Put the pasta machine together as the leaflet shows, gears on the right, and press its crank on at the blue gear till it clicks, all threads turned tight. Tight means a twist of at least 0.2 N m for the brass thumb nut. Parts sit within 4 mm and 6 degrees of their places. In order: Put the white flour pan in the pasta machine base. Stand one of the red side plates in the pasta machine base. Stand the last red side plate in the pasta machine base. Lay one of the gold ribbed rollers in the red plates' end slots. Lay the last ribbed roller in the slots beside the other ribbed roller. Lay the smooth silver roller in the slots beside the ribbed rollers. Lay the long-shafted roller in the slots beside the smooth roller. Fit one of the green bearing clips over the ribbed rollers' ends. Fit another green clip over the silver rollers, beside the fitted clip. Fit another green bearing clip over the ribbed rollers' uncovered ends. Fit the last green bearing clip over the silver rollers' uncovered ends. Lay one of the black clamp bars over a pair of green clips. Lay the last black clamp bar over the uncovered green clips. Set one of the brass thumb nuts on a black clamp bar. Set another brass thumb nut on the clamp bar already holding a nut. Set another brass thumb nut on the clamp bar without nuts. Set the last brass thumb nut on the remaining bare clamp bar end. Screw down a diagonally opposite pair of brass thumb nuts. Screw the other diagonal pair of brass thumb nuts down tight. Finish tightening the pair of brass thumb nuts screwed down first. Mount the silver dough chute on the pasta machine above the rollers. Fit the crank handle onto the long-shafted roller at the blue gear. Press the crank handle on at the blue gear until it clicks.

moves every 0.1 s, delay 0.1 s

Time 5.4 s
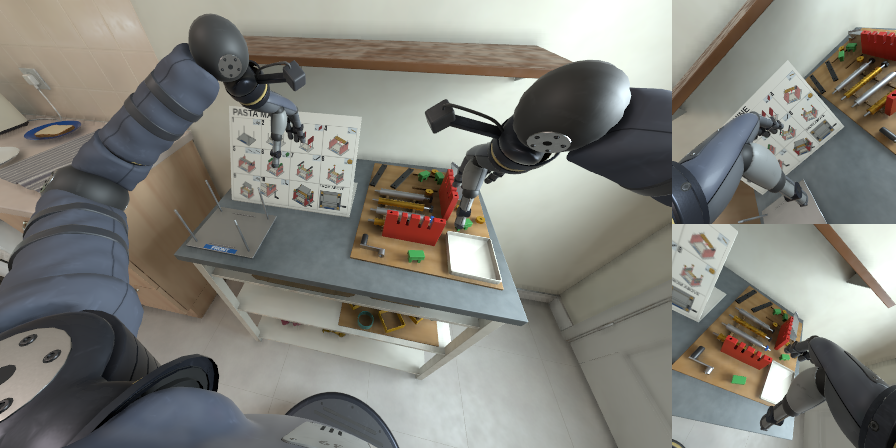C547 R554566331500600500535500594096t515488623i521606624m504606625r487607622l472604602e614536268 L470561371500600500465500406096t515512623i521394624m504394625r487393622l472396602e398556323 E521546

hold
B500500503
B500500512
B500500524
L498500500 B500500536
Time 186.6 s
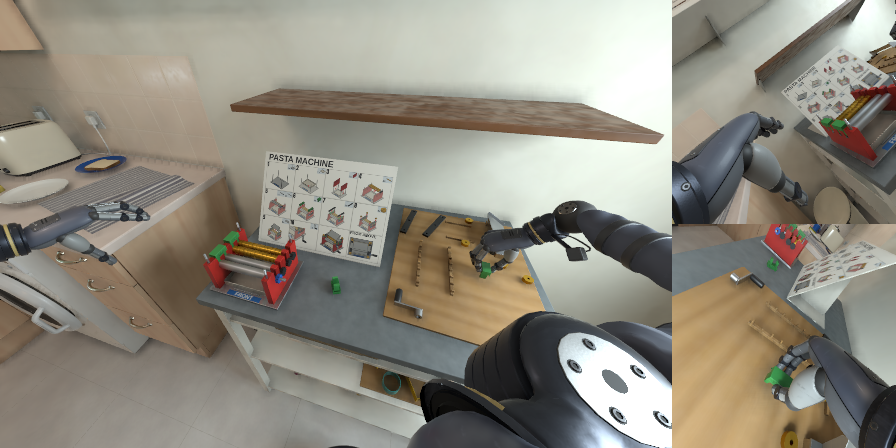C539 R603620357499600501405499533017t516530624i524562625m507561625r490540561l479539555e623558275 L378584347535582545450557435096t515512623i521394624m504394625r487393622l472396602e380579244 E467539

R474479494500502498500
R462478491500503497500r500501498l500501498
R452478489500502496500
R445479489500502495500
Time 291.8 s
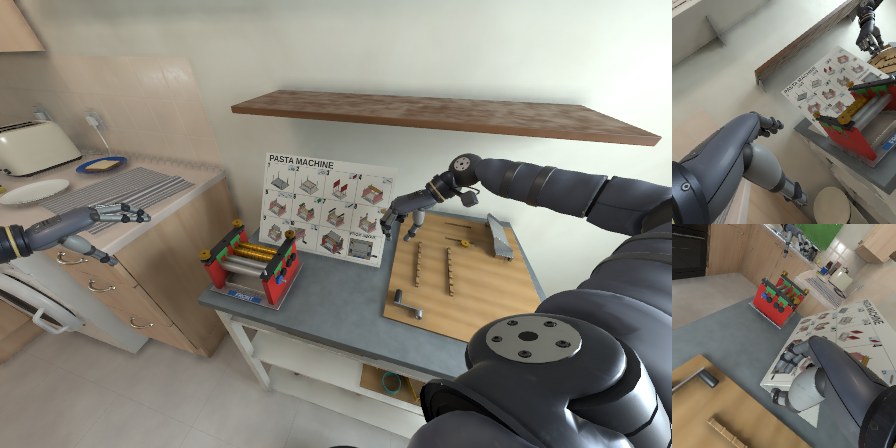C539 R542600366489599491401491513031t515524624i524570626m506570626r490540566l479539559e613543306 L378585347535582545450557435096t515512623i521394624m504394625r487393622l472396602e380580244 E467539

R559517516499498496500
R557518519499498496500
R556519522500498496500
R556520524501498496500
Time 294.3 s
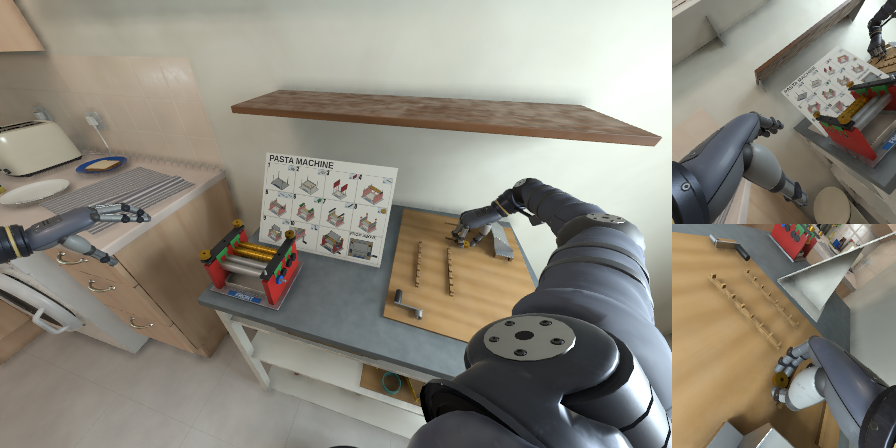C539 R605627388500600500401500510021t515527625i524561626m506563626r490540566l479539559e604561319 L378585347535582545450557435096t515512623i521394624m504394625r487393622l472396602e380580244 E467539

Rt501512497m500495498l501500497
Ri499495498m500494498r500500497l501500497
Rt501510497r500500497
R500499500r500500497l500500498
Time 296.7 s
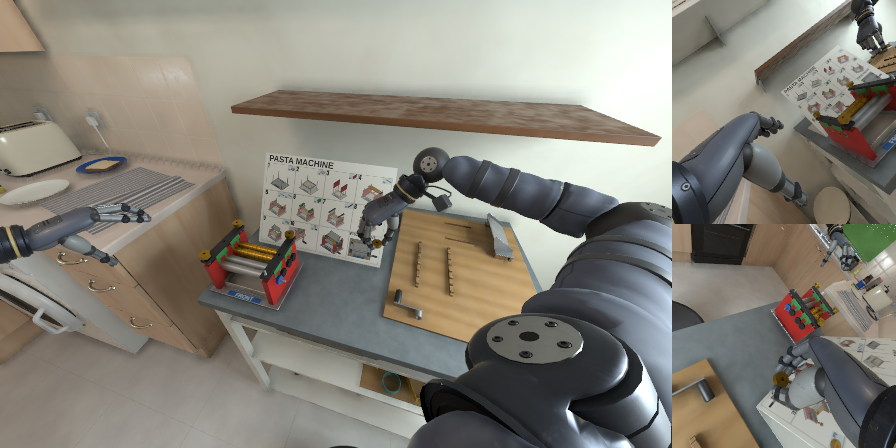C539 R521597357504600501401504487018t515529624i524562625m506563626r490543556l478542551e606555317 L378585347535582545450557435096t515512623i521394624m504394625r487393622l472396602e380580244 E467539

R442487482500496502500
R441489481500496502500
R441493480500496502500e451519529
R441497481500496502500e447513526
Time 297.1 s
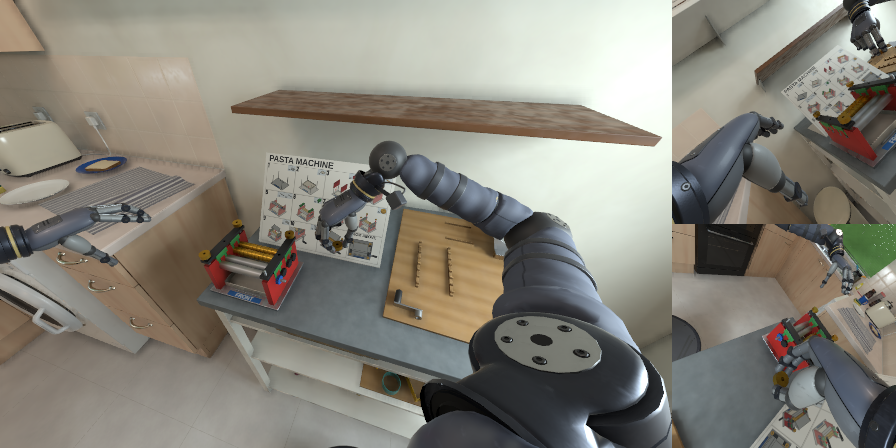C539 R495591349501600501402501481018t515529624i524562625m506563626r490543556l478542551e587570332 L378585347535582545450557435096t515512623i521394624m504394625r487393622l472396602e380580244 E467539

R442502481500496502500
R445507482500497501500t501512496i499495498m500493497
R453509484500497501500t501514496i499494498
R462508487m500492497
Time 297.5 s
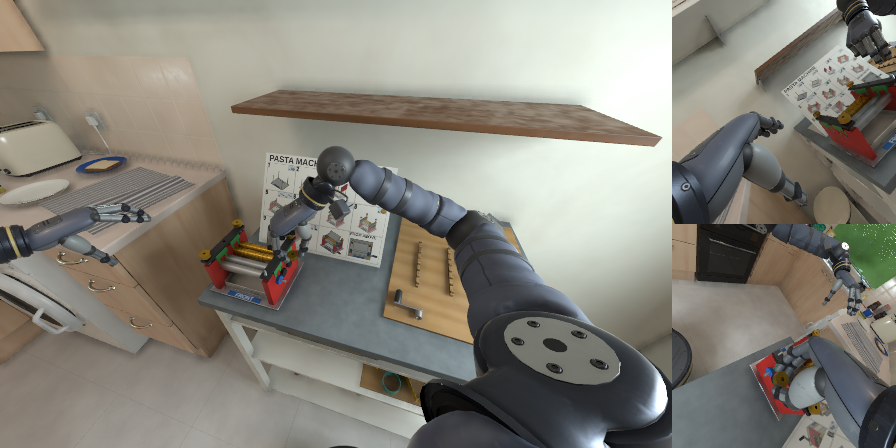C539 R470592341500600501403500475018t515530624i524562625m506563626r490543556l478542551e564576341 L378585347535582545450557435096t515512623i521394624m504394625r487393622l472396602e380580244 E467539

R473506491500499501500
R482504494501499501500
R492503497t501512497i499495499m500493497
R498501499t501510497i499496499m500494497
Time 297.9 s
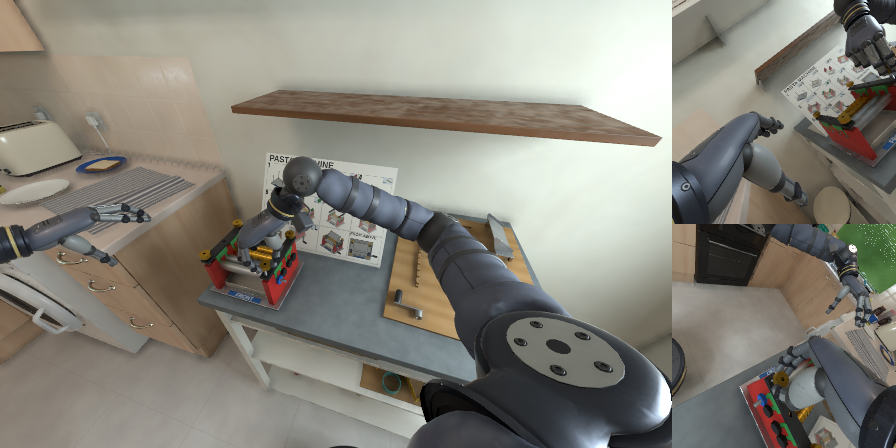C539 R456595336499600501404499473018t515530624i524561625m506563626r490543556l478542551e552578343 L378585347535582545450557435096t515512623i521394624m504394625r487393622l472396602e381580244 E467539

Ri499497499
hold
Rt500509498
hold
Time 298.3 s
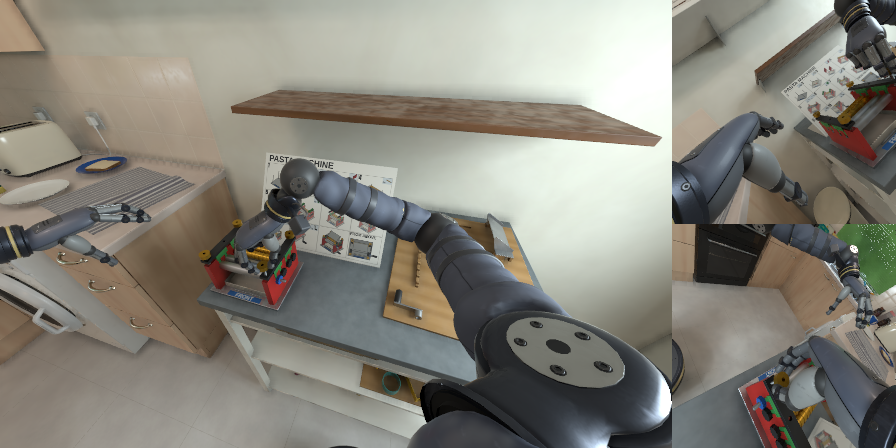C539 R456595336499600501404499473017t515530624i524561625m506564625r490543556l478542551e551578343 L378585347535582545450557435096t515512623i521394624m504394625r487393622l472396602e380580244 E467539

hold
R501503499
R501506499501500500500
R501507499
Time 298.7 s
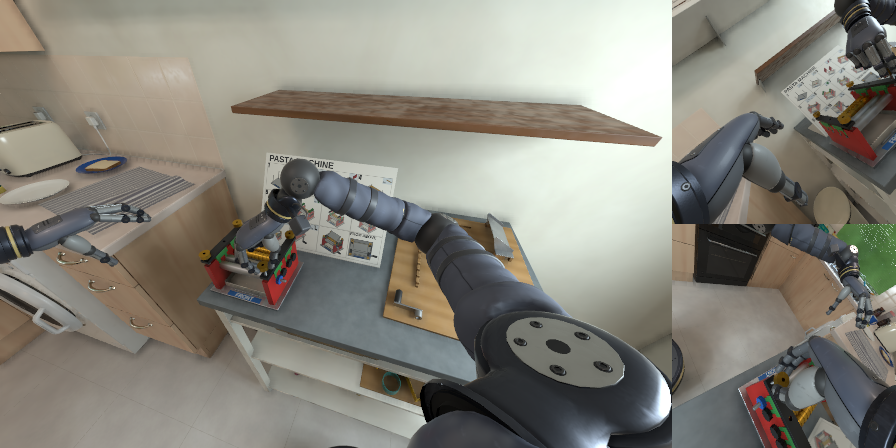C539 R456596336498600501404499473017t515530624i523561625m506563625r490543556l478542551e552579343 L378585347535582545450557435096t515512623i521394624m504394625r487393622l472396602e380580244 E467539

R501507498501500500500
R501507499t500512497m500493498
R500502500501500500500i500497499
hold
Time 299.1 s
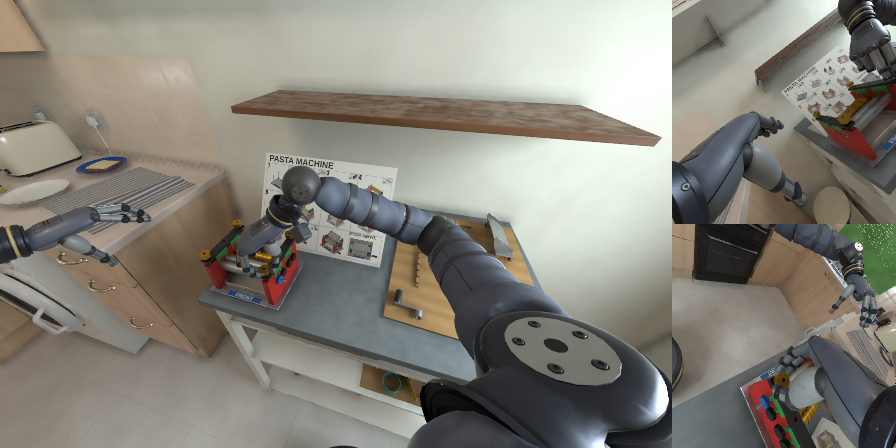C539 R456598336498600503404499473017t515530624i523561625m506563625r490543556l478542551e553580343 L378585347535582545450557435096t515512623i521394624m504394625r487393622l472396602e380580244 E467539

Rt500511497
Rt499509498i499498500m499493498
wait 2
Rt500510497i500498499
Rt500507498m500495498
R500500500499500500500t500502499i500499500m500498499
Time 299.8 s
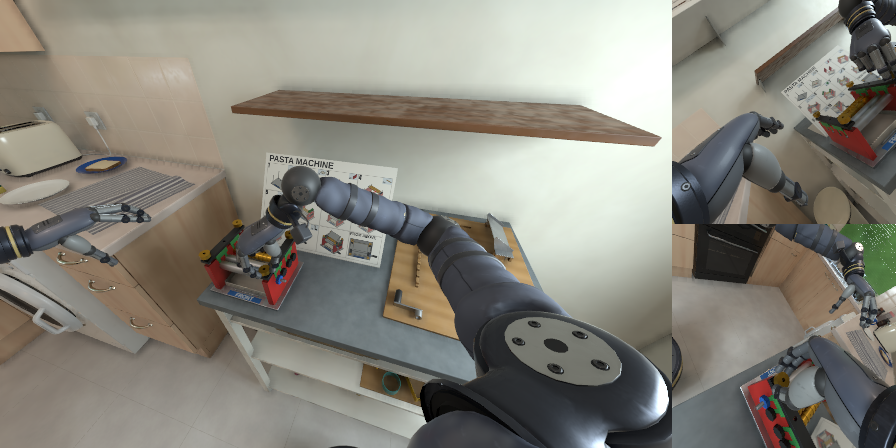C539 R456598336498600504404499473017t515530624i524561625m506563626r490543556l478542551e553580343 L378585347535582545450557435096t515512623i521394624m504394625r487393622l472396602e380580244 E467539

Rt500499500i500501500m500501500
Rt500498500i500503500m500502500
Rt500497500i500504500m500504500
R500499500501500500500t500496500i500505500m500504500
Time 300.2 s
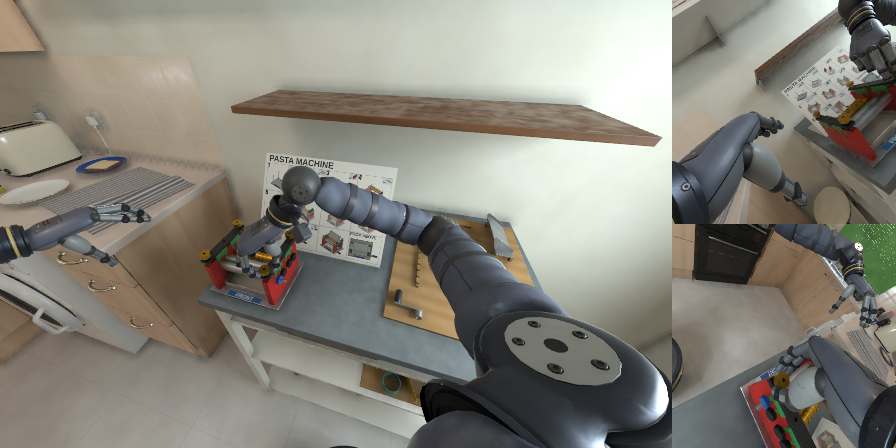C539 R456598335498600503404499473022t515528624i524563625m506565626r490543556l478542551e553580343 L378585347535582545450557435096t515512623i521394624m504394625r487393622l472396602e380580244 E467539

Rt500490500i500512500m500510500r500500503l501498502
Rt500492500r500499504l501497503
Rt500495500r500498507l500498506
Rr500499504
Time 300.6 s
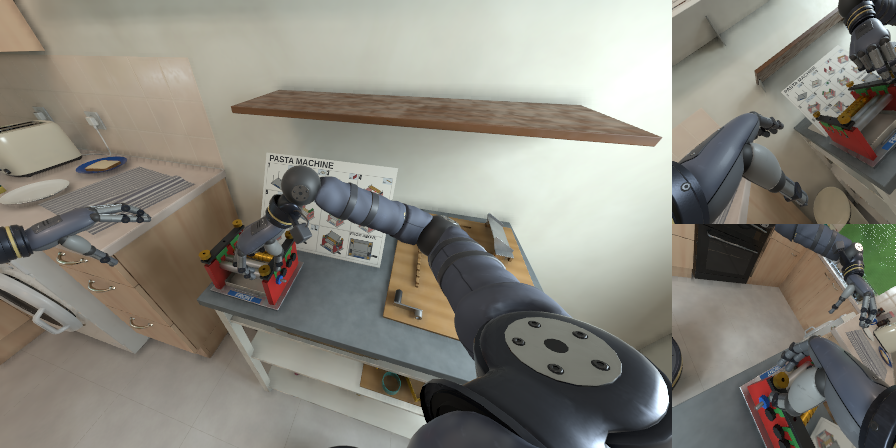C539 R456598336498600504404499473041t515519624i524574625m506575626r490542559l479539554e553580343 L378585347535582545450557435096t515512623i521394624m504394625r487393622l472396602e380580244 E467539

Rr500500503l500500503
Rr500500502l501500502
R499500499r500500502 L498500498 B500500498
R497500499500499500500r500500502l501500502 L496500496 B500500494
R496500498l500500501 L495500495500499500500 B500500490
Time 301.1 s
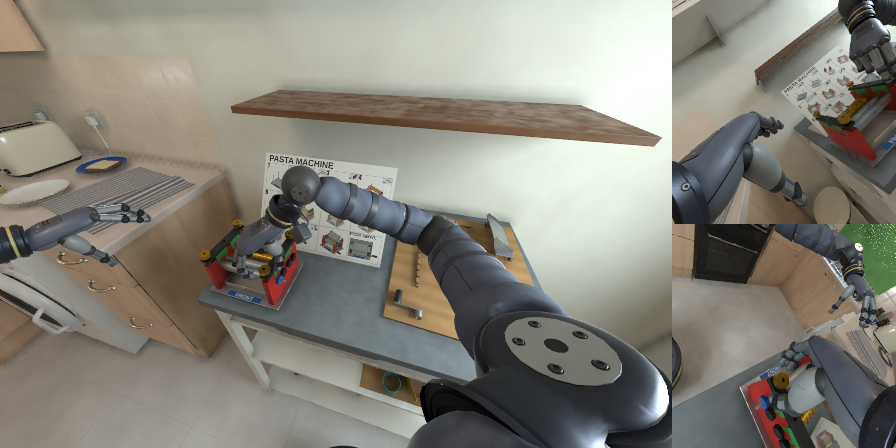C539 R456598335498600503404499473043t515518624i524575625m506576626r490541564l479539558e552580343 L378585347535582545450557435096t515512623i521394624m504394625r487393622l472396602e380580244 E467539

R495500498500499500500r500499501 L495500495500498500500 B500500486
R494500497500498500500 L493500493500498500500 B500500483
R491500496500497500500 L491500490500498500500 B500500481
R489500495500497500500 L488500486500497500500 B500500480
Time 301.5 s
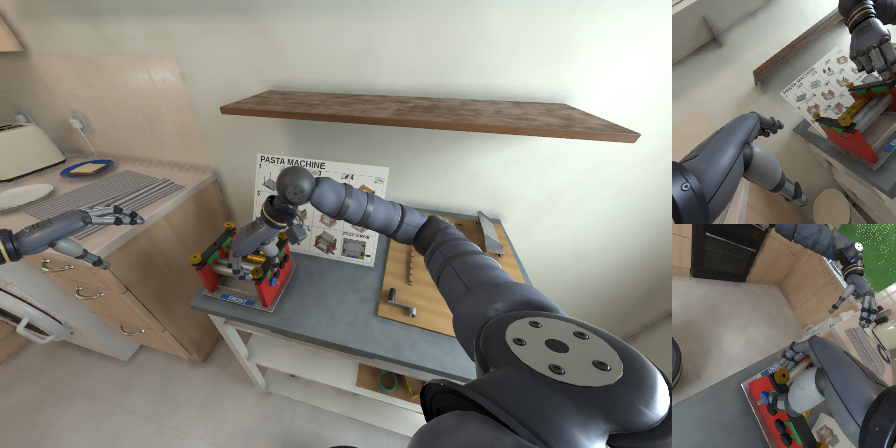C539 R454598334498600503404499471043t515518624i524575625m506576626r490540566l479539559e550580343 L375585345534582546452557434096t515512623i521394624m504394625r487393622l472396602e379581241 E467539

R487500494500497500500 L486500484500497500500 B500500479
R486500493500497500500m501498499 L485500483500497500500 B500500479
R486500493500496500500 L486499482500496500500 B500500479
R487500493500496500500m500496499 L486499482500496500500 B500500481
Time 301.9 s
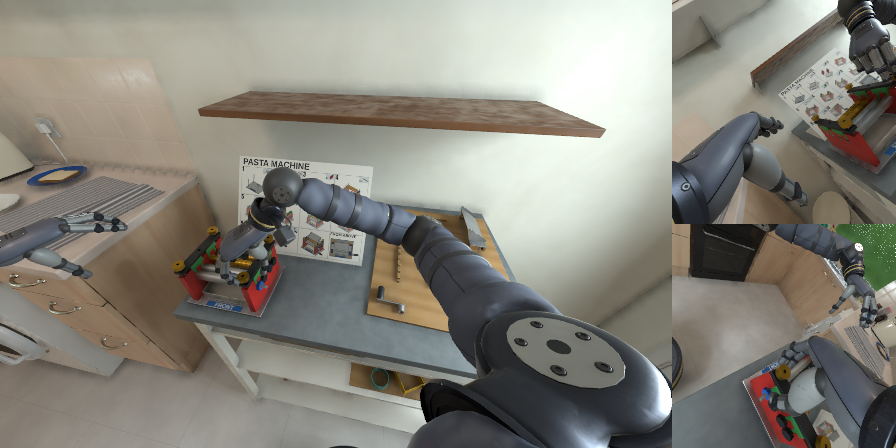C539 R448598332498600503406500466044t515518624i524576625m506578626r490540566l479539559e544580343 L369585338532582548455557432096t515512623i521394624m504394625r487393622l472396602e377582235 E467539

R488500493500497500500i500498500 L486500483500497500500 B500500484
R488500493500497500500m500495499 L487499484500497500500 B500500488
R489500494500497500500m500495499 L489500485499497500500 B500500491
R492499495500497500500 L491500487500497500500
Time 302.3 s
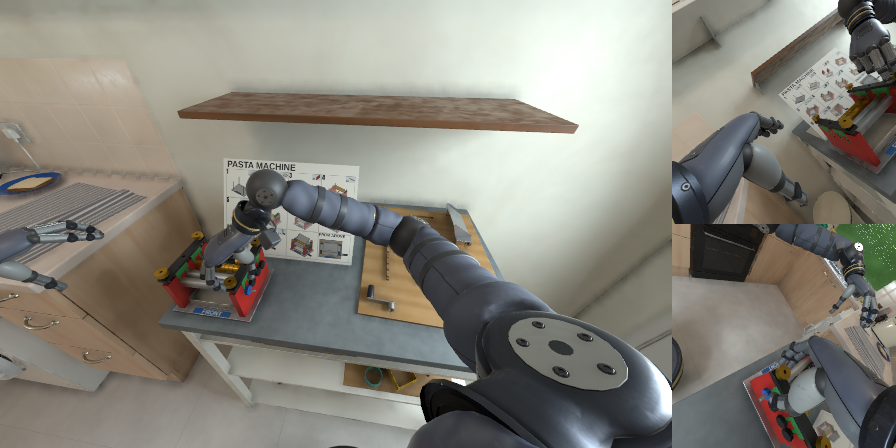C539 R442598329498600503408500461043t515518624i524575625m506576625r490540566l479539559e537580343 L363585331529582549458557429096t515512623i521394624m504394625r487393622l472396602e374584228 E467539

R493499495m500498500 L493500490500498500500
R494500496500499500500i500501500m500501501 L495500492
R496500497500499500500m500502501 L496500494500499500500
R498500499 L498500497
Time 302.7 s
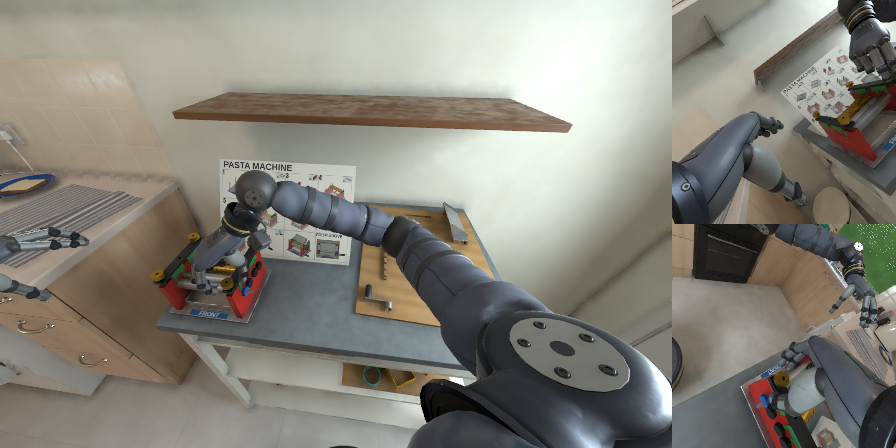C539 R439598327498600503409500458041t515518625i524575625m506573625r490540566l479539559e533580343 L360585326527582550461557428096t515512623i521394624m504394625r487393622l472396602e373584223 E467539

Rm500501500
hold
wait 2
Li501500500r500508501l500501501
Li502500500m501500500r500538496l502520507
